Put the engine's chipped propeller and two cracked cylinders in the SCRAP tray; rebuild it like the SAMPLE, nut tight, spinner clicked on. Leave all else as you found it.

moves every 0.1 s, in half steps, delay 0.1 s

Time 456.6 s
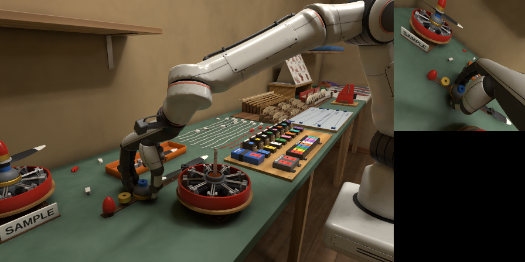C517 R470580387500600500421500561047t521533677i534600678m509601677r486557586l470557577e593482394

R502476501r500501496l500501497
R502472501i500496500m500496500l500501497
R502472501r499501497
R503482499t500505500m500496499r499502498l500501498
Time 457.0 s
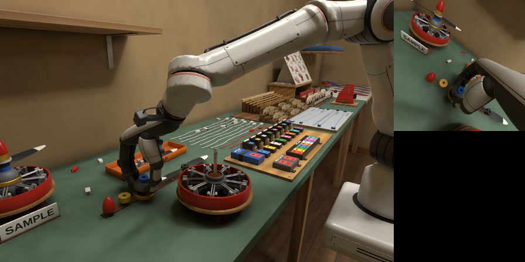C517 R470576387500600500421500561040t521538675i533598677m509599677r486558582l470558574e595481394

R503492499t500507499l500501499
Ri500496499m500496499r500502499
Rt501508499
hold
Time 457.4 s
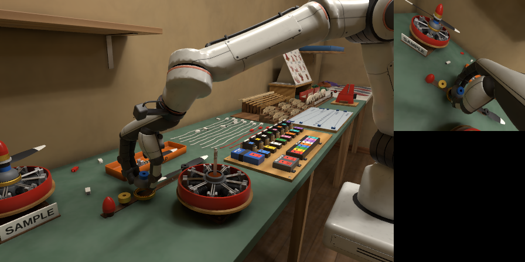C517 R470574387500600500421500561039t521537676i534596678m509598677r486560580l469559572e595481395

R503504499
R506512499
R506516499t500506499i499497500
R504514498t500504499i499498500m499497499l501500501
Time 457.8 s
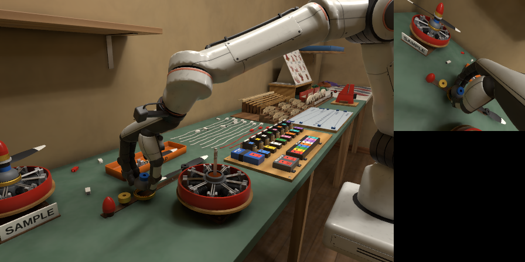C517 R470575387500600500421500561039t521537676i534596678m509598678r486561580l469560572e595481394

R503512499t500503500i500499500m499498500r500499502l501499502
R503510499t500502500r500499503l501498503
R503506502m500499500r500499504l501498504
Rt500502500r500499504l501499504
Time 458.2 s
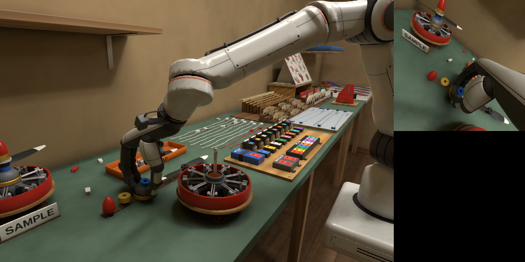C517 R470579386500600500421500561040t521536677i534596678m508598678r486560582l469558574e594482394

Rt500501500i500501500m501500500r500499505l501499504
Rr500499505l501499504
Rt500501500r500499502l500499502
Rt500501500i500499500m499499500r500500499l500500499
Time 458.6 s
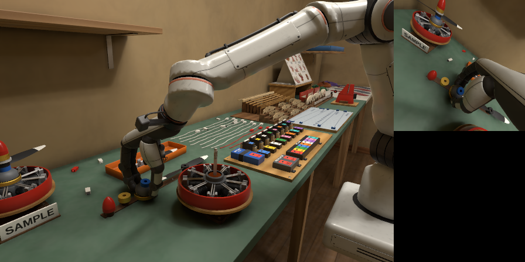C517 R470579387500600500421500561041t521536677i534597678m509598678r486558588l470556579e594482394

Rt500499500m499500500r500500497
Ri500501500m500501500l500501498
Rt500498500i500502500m500502500r500501498
Rt500497500i500503500m500503500r500501499
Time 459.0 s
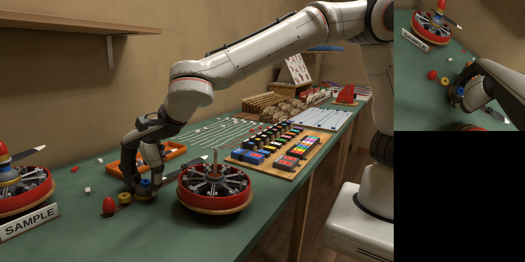C517 R470579387500600500421500561042t521535677i534597678m509599678r486558586l469557578e594482394

Rt500493500i500506500m500506500r500500501l501500501
Rt500491500i500509500m500508500r500498504l501499503
Rr500498505l501498504
Rr500498504l501499504
